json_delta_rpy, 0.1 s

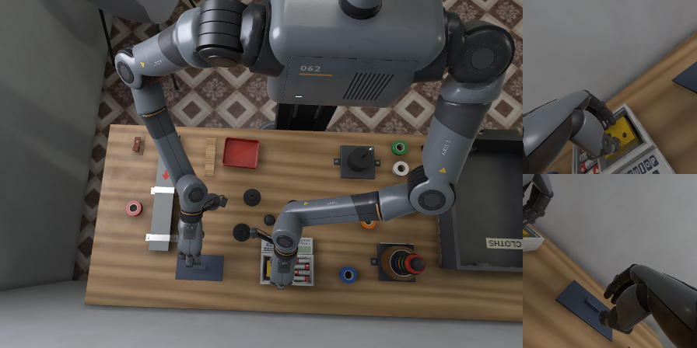R 464 -337 70, 38 -9 -92, 92 1 38, 22, tips 17 28 123, 25 66 125, 6 66 125, -13 41 67. L 500 -89 56, 0 0 -100, -100 -1 0, 23, tips 17 -27 124, 25 -66 125, 6 -66 124, -13 -40 67. Base. Camera 449 -138 1129, -22 -1 -97, -5 100 0

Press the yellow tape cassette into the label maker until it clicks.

{"left": {"position": {"x": 0.3, "y": 0.1, "z": -5.4}}}
